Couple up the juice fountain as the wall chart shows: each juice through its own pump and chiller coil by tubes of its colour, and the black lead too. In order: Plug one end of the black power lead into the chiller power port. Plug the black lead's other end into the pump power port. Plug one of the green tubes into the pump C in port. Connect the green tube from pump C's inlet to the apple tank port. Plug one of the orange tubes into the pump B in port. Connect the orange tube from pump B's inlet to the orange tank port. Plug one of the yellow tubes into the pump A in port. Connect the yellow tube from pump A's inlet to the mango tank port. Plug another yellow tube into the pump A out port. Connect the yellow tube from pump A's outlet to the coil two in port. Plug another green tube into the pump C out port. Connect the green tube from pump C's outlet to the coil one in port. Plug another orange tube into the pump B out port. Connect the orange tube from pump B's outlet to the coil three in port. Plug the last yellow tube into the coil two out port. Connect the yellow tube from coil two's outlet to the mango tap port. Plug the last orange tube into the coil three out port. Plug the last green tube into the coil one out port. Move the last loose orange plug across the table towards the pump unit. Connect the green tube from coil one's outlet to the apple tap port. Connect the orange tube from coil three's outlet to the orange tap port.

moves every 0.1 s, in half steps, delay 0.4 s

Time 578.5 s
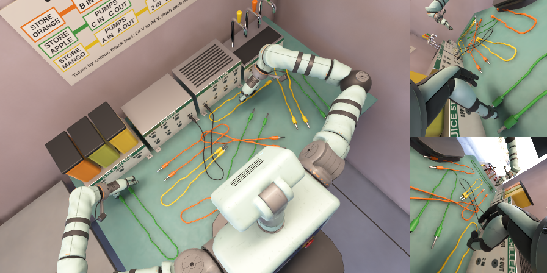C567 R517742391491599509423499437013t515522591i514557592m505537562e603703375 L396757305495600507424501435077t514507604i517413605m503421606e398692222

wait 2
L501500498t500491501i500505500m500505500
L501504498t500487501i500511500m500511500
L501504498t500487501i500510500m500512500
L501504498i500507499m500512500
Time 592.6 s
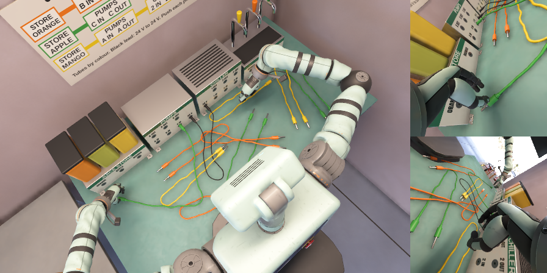C567 R517742391491599509423499437013t515522591i514557592m505537562e603703375 L386766299491600503480501402019t513477604i518445605m503445605e400691213

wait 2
L502496501
L503496503
L503498500
hold
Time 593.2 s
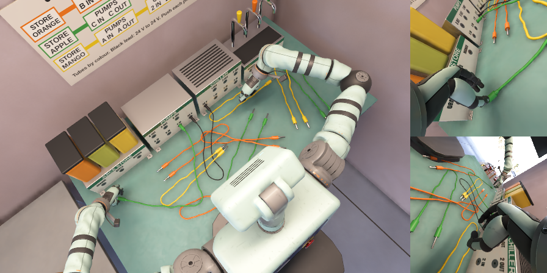C567 R517742391491599509423499437013t515522591i514557592m505537562e603703375 L385767299491600503481501402019t513477604i518445605m503445605e400691212

hold
hold
L501504498500504500500
L503514497500506500500e496506507
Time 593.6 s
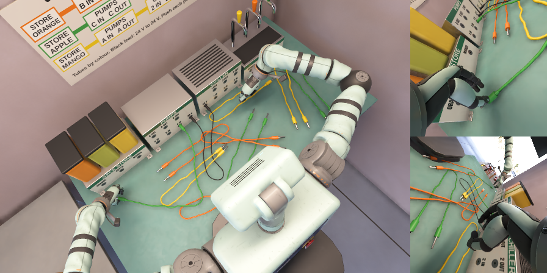C567 R517742391491599509423499437013t515522591i514557592m505537562e603703375 L385767299491600503481501402019t513477604i518445605m503445605e400691212

L503528497500506500500e495512512
L500534497e495516512
L500528497
L503520497
hold
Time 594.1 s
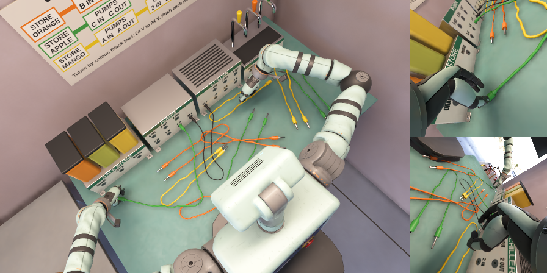C567 R517742391491599509423499437013t515522591i514557592m505537562e603703375 L385770299491600503478501402019t513477604i518445605m503445605e400692213

hold
Lt500498500i500502500m500503500
Lt500496500i500504500m500505500
Lm500505500
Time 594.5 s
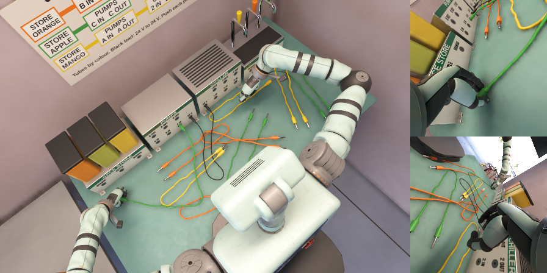C567 R517742391491599509423499437013t515522591i514557592m505537562e603703375 L385775299491600503477501403019t512477604i518445605m503445605e399695215

Lt500496500i500504500m500505500
Lt500501500i500504500m500500499
Li500505500m500499500
Lt500496499i500502499m500502499
Lt501487497i499505498m500505499
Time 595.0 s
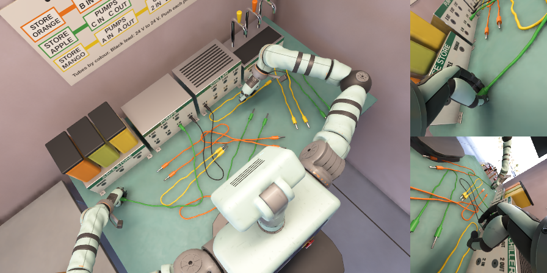C567 R517742391491599509423499437013t515522591i514557592m505537562e603703375 L385775299491600503477501403015t513475604i518447605m503448605e399695215

Lt502480494i499509496m500507498
Lt502480493i499510496m501507497
Li500511496m501508497
hold
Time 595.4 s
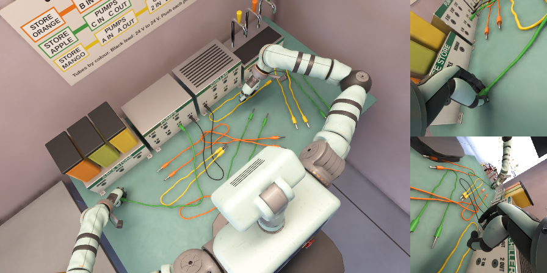C567 R517742391491599509423499437013t515522591i514557592m505537562e603703375 L385775299491600503477501403014t512476605i518450606m503449605e399695215

hold
hold
hold
L501486498
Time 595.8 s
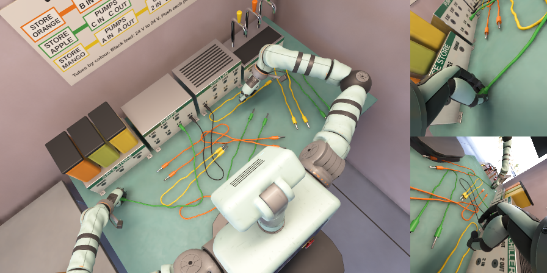C567 R517742391491599509423499437013t515522591i514557592m505537562e603703375 L385775299491600503477501403010t513472604i517450605m504450605e399695215

L503474500500504500500
L509462508502512501500
L514458514502522501500
L519470518500530500500
L523486522500534500500
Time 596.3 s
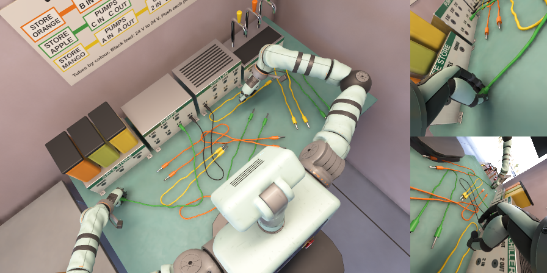C567 R517742391491599509423499437013t515522591i514557592m505537562e603703375 L385775299491600503477501403010t513472604i519450605m504450606e399695214

L525494523502534501500
L523494522502534501500
L523492522500536500500
L522492524500536500500
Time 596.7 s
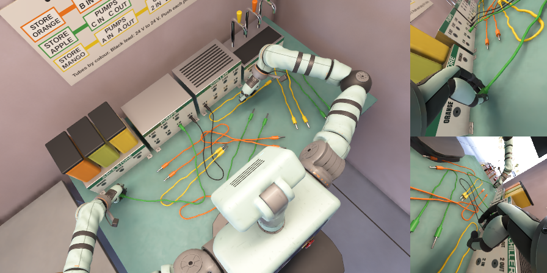C567 R517742391491599509423499437013t515522591i514557592m505537562e603703375 L388767302491599505462501407010t513472604i519450605m504450606e399694215

L518494528502534501500
L511496530502530501500
L501496527500518500500e495508540
L492498522499508502500
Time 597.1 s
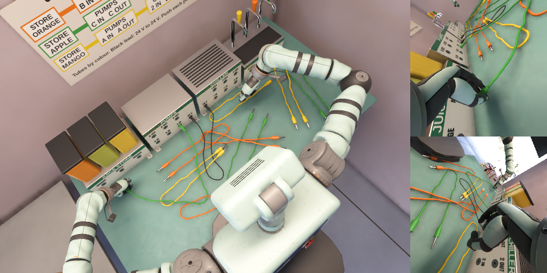C567 R517742391491599509423499437013t515522591i514557592m505537562e603703375 L393766307492599508438501421010t513472604i519450605m504450606e398698221

L493498512
hold
hold
hold
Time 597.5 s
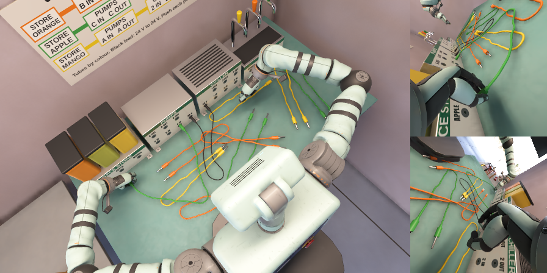C567 R517742391491599509423499437013t515522591i514557592m505537562e603703375 L395766314494599510423502436010t513472604i519450605m504450606e397701230

hold
hold
hold
hold
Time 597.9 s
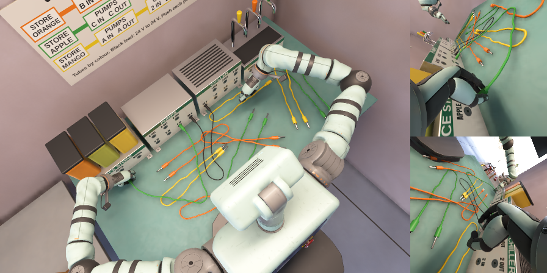C567 R517742391491599509423499437013t515522591i514557592m505537562e603703375 L394766315493599510422501437010t513472604i519450605m504450606e396701232

L496498502503500500500
L489498507504500501500
L488496511
L488496514
L488498514t502482493m500509496
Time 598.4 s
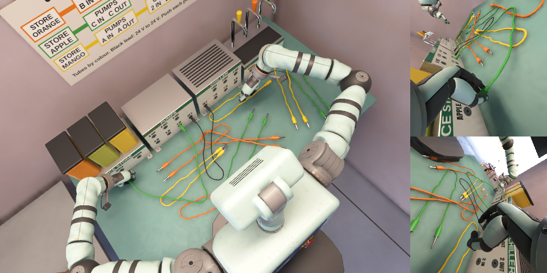C567 R517742391491599509423499437013t515522591i514557592m505537562e603703375 L394766315493599510422501437010t513472604i519450605m504450606e396701232

L491498511
L493496505
hold
hold
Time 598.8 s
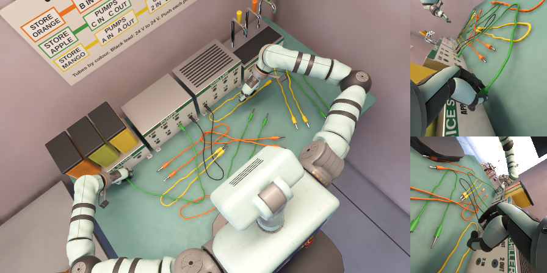C567 R517742391491599509423499437013t515522591i514557592m505537562e603703375 L391766318493599511422502437010t513472604i519450605m504450606e396703234

hold
L497498503
L495498506
L492496506502498501500
L492498506
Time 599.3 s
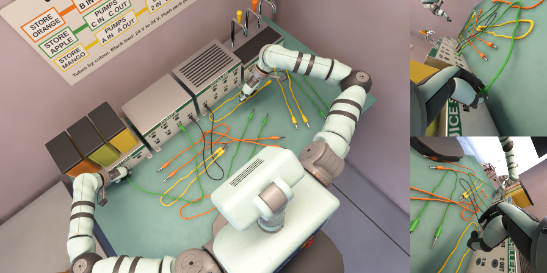C567 R517742391491599509423499437013t515522591i514557592m505537562e603703375 L390766320493599511422502437010t514472604i519450605m504450606e396703236

L495498503
hold
Lt500483494
hold
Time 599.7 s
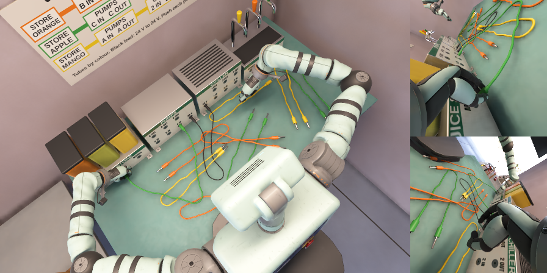C567 R517742391491599509423499437013t515522591i514557592m505537562e603703375 L390766321492599512422501437010t514472604i519450605m504450605e397704237

L499498502500500500500t500484494i498510496m500508496
Lt500493498i499505499m500504499
L498496499t501500500i501500500m500499500
Lt500501500i501499500
